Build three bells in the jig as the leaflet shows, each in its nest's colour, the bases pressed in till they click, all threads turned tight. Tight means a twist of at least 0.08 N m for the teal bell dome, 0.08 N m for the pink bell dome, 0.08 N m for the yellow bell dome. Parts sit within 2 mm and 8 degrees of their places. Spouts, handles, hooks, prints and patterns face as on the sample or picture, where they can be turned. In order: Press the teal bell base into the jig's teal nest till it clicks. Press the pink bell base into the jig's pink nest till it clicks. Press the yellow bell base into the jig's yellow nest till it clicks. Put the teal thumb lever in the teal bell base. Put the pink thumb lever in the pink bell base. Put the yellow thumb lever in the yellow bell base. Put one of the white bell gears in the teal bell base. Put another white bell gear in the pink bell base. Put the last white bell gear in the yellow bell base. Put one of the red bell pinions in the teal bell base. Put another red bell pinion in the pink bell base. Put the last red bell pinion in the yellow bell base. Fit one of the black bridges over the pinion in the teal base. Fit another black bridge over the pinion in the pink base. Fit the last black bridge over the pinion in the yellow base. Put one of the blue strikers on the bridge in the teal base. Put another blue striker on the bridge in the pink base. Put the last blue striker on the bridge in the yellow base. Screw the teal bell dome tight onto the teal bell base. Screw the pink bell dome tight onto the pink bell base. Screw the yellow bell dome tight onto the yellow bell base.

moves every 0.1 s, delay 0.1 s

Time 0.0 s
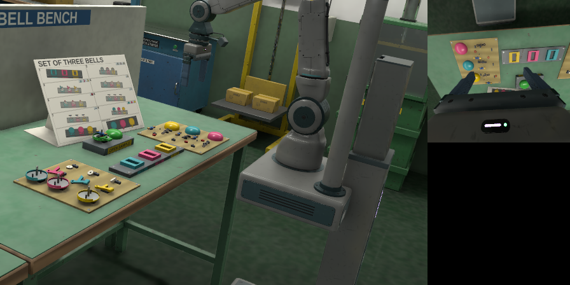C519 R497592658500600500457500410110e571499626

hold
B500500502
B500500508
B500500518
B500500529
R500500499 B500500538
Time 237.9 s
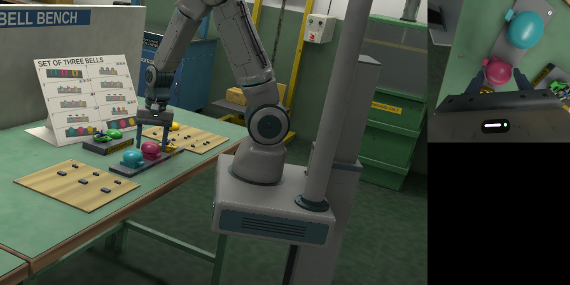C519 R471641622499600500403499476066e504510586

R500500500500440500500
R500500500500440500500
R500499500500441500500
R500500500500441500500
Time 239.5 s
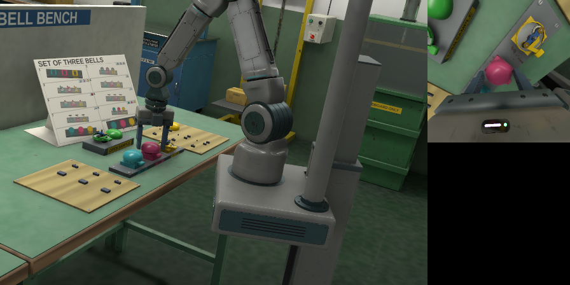C519 R471641623500600500591500542066e516509608

R500500500500472500500
Re500500500
R500500500500497500500
hold
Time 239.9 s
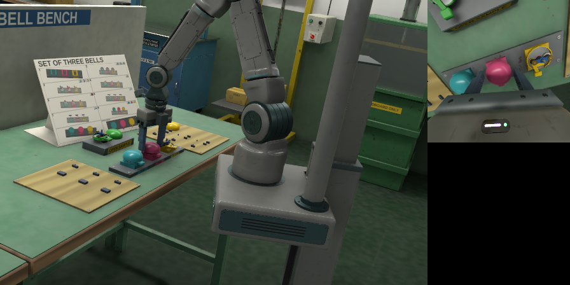C519 R471641623500600500565500576066e518509611

R500500500500500500487
hold
R500500500
hold
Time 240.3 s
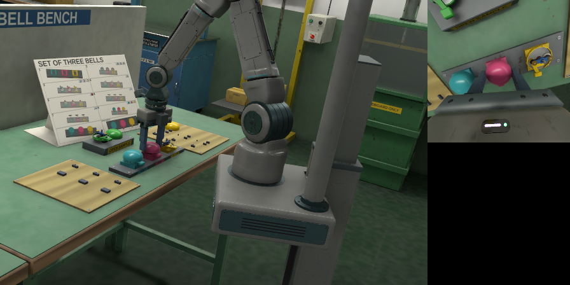C519 R471641623500600500565500576058e518509611

R500500500500507500494
R500500500500518500500
R500500500500533500500
R500500500500547500500
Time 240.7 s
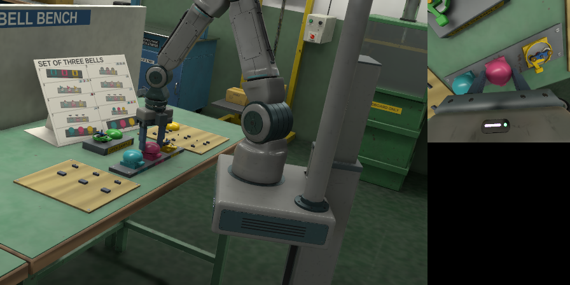C519 R471641623500600500576500565057e517509610

R500500500500556500500
R500500500500559500500
R500500500500559500500
R500501500500559500500
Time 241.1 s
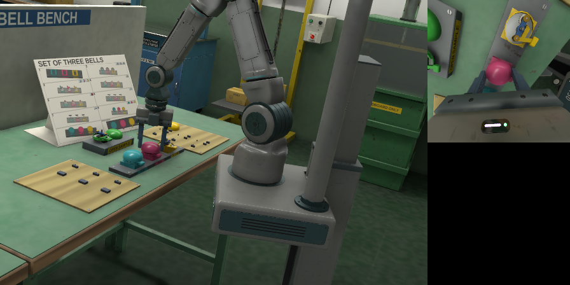C519 R471641623500600500600500493057e515508605

R500501500500559500500
R500501500500559500500
R500501500500560500500
R500501500500560500500
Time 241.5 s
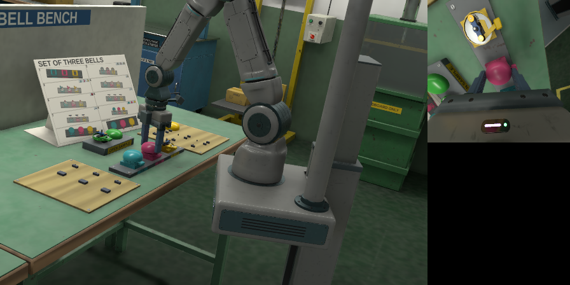C519 R471641623500600500563500422057e512508600

R500501500500559500500
R500501500500559500500
R500501500500559500500
R500501500500560500500
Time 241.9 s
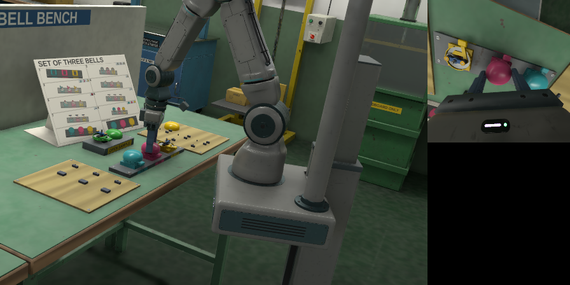C519 R471641623499600500484500401057e510508595

R500501500500560500500
R500501500500559500500
R500501500500559500500
R500501500500559500500e490504481
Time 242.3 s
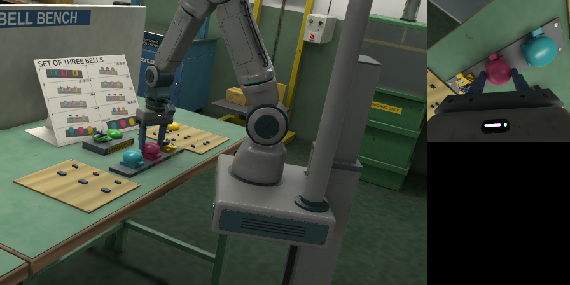C519 R471641622499600500416499445057e507509589

R500501500500559500500
R500501500500560500500
R500501500500560500500
R500501500500559500500
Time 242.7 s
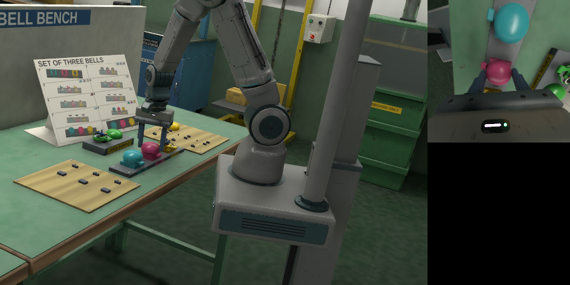C519 R471641622499600500403499526057e502511582

R500501500500559500500
R500501500500559500500
R500501500500559500500
R501501500500560500500
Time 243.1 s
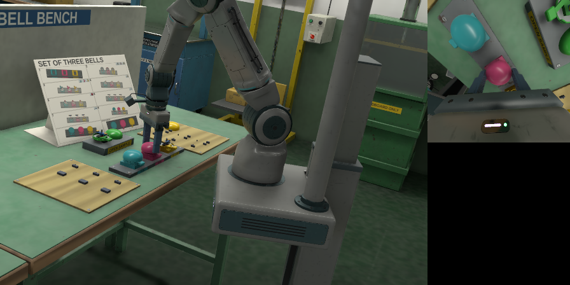C519 R471641622499600500453500588057e498514574

R500501500500554500500
R500501500500543500500
R500501500500527500500
R500501500500512500500
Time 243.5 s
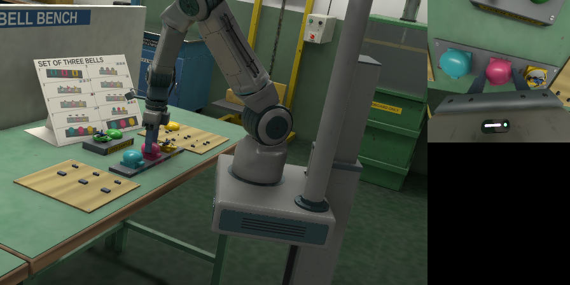C519 R471641622499600500520501598057e494518566

hold
hold
R500501500500500500510
R500501500500500500509
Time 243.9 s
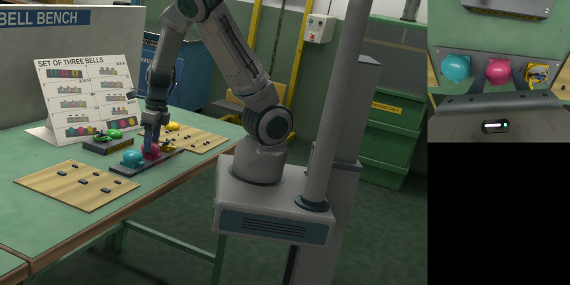C519 R471641622499600500526501597057e493519565

hold
R501500500
R501500500500497500500
R500500500500488500500
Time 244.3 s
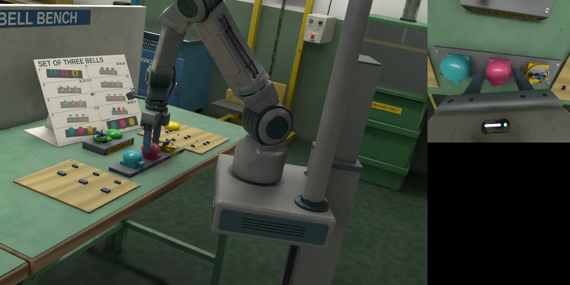C519 R471641622499600500526500597066e493519565

R500500500500475500500
R500500500500460500500
R500499500500448500500
R500499500500442500500
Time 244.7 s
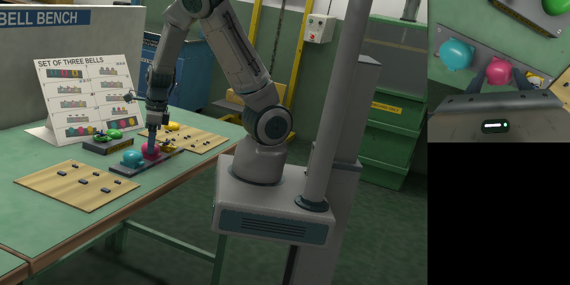C519 R471641622499600500485500599066e495517569

R500500500500440500500
R500500500500440500500
R500500500500441500500
R500499500500441500500e507495516
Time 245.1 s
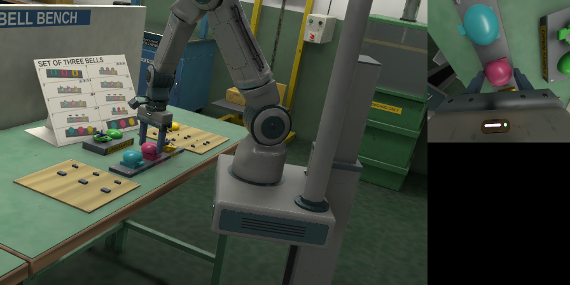C519 R471641622499600500417499555066e500512578

R500500500500441500500
R500500500500440499500
R500500501500441500500
R500499500500441500500
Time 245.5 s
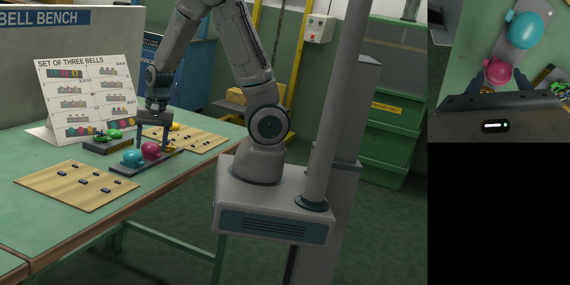C519 R471641622500600500403500476066e503510584

R500500500500441500500
R500500500500440500500
R500500500500441500500
R501500500500441500500
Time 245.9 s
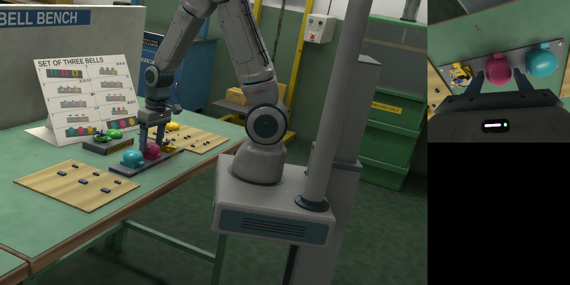C519 R471641623499600500453500412066e507509591

R500500500500441500500
R500500500500440500500
R500500500500440500500
R500500500500441500500
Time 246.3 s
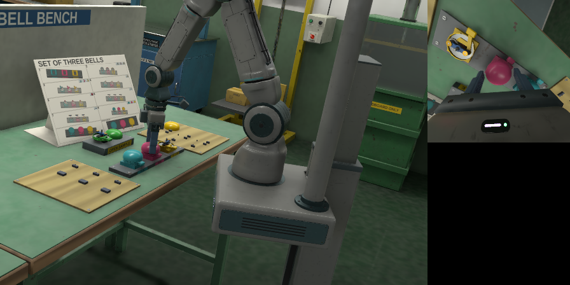C519 R471641623500600500533500406066e510508597

R500500500500441500500
R500500500500441500500
R500500500500441500500e506500510
R500500500500441500500
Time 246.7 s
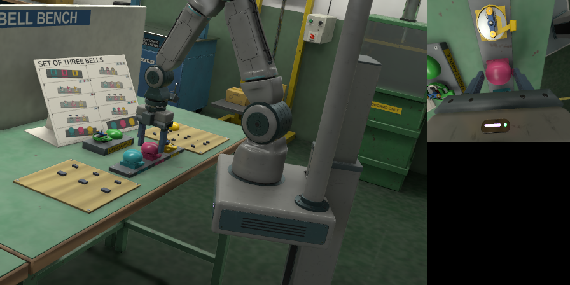C519 R471641623500600500592500461066e513508602

R500499500500440500500
R500499501500440500500
R500500501500443500500
R500501500500452500500
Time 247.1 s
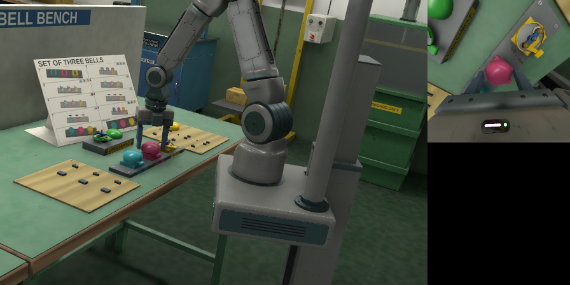C519 R471641623500600500591500542066e516508607

R500500499500465500500
R500500500500481500500
R500500500500493500500
hold
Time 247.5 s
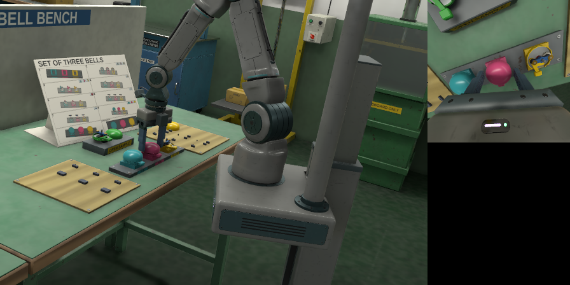C519 R471641623500600501565499576066e517509611

R500500500500500500487
hold
hold
hold
